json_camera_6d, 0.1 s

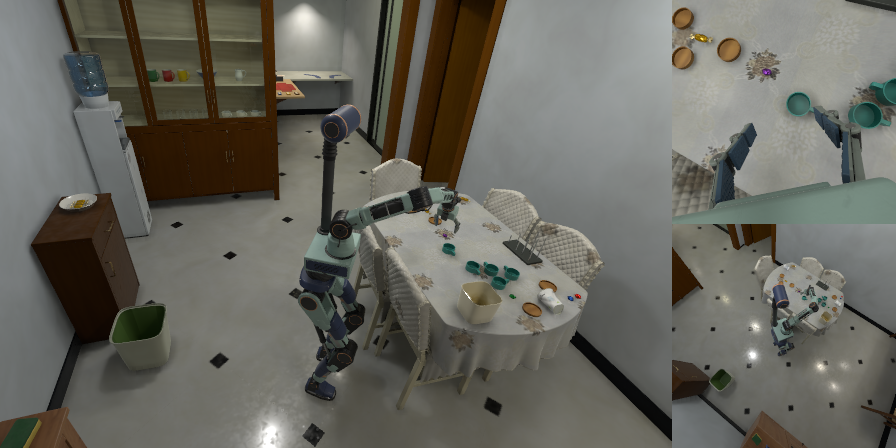R 617 15 1993, 19 56 81, 81 37 -45, 100. Base. Camera 2031, 6 -83 -55
{"arm": {"position": [0.617, 0.015, 1.993], "rotation": [0.553, -0.740, 0.383, 0.811, 0.373, -0.450], "gripper": 0.100}, "base": [0.000, 0.000, 0.000]}

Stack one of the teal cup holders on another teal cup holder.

{"arm": {"position": [0.650, 0.053, 2.029], "rotation": [0.485, -0.767, 0.421, 0.859, 0.328, -0.393], "gripper": 0.095}, "base": [0.000, 0.000, 0.000]}
